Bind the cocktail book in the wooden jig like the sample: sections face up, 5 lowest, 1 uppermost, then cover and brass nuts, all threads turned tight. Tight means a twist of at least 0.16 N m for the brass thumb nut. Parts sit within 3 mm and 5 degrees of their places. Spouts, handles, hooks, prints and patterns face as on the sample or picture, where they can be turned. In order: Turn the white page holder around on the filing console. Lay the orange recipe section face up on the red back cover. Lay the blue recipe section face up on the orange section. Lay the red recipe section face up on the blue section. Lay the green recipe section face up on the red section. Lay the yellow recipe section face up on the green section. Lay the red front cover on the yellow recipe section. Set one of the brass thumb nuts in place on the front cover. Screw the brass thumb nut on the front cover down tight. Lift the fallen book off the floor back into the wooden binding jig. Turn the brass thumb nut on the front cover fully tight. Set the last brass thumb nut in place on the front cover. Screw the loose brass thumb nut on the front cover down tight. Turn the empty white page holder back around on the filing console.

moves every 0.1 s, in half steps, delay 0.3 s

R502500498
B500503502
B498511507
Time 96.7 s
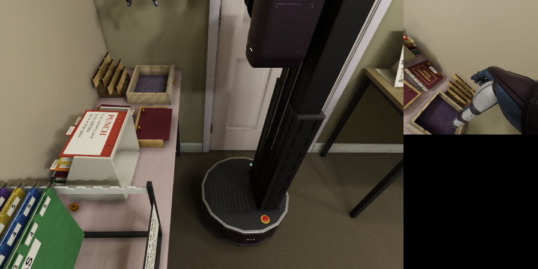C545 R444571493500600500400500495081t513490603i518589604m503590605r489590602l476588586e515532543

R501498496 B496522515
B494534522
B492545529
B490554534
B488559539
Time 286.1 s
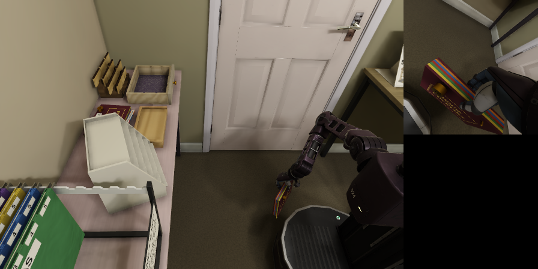C545 R615771424525595484420530552023t512517605i520553605m505552605r492536547l482535543e659690467

R500456500t507545477e500456500
R500456500e500456500
R500454500e500454500
R500454498t507546477e500454500
R500450498e500452500
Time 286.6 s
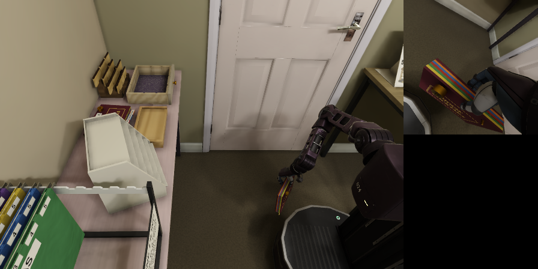C545 R615761424525595484420530552023t511517605i520553605m505552605r492536547l482535543e659679467

R500452498e500452500
R500450500e498450500
R500452500e498452500
R500454500e500454500
R500450498e500452500
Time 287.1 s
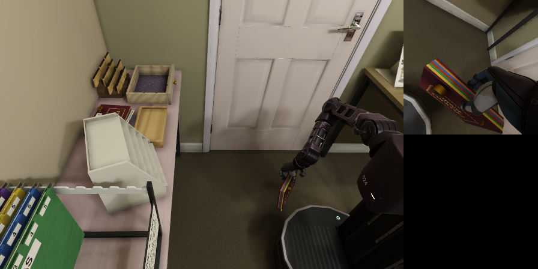C545 R615750424525595484420530552023t511516605i520552605m505552605r492536547l482535543e659669467

R500452498t508546477e500452500
R500450498e498450500
R500450500e498450500
R500450500e500450500
R500450500e500450500
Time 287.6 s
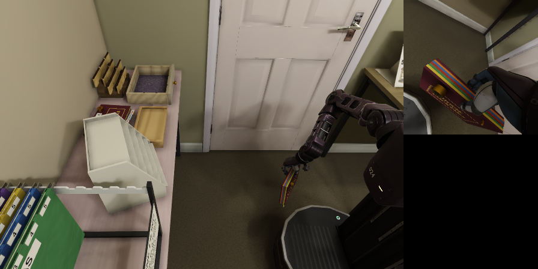C545 R615739424525595484420530552023t512516605i520552605m505552605r492536547l482535543e659658467

R500452498e500452500
R498452498e498452500
R500456498e500454500
R500462500e500458498
R500470498e500466498
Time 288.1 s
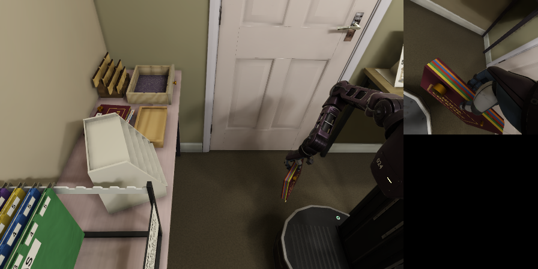C545 R615728424525595484420530552024t512516605i520553605m505552605r492536547l482535543e659646467

R500476500e502474500
R500484498e500484500
Rt506546477
hold
hold
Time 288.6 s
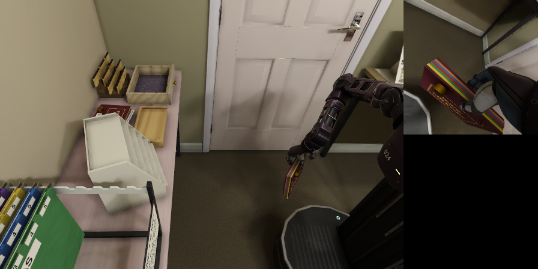C545 R615720424525595484420530552024t513516605i520553605m505552605r492536547l482535543e659638466

hold
R500492500t507546477
R500488498e500488502
R500480498e500482500
R500472498e500474500
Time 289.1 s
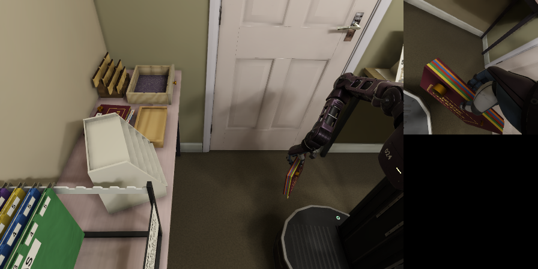C545 R615720424525595484420530552023t512516605i520553605m505552605r492536547l482535543e659637466

R500466500e500466500
R500458500e498458500
R500452500e498452502
R500444498e499448504
R500444498e499448504
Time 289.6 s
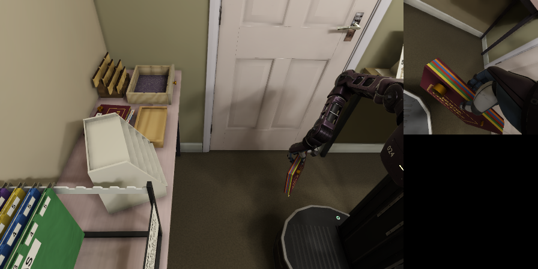C545 R615715424525595484420530552024t512516605i520553605m505552605r492536547l482535543e659633466

R498448498e498452502
R498454498e500454500
R500452498e500452500
R500452498e500450500
R500450498e500450500
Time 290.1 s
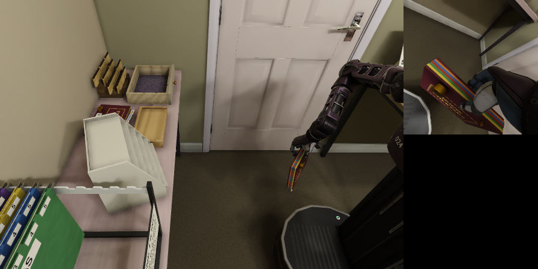C545 R615703424525595484420530552023t512516605i520553605m505552605r492536547l482535543e659622467

R500450498e500450500
R500448500e500448502
R500450500e498450502
R500452500e498452502
R500458498e500458500
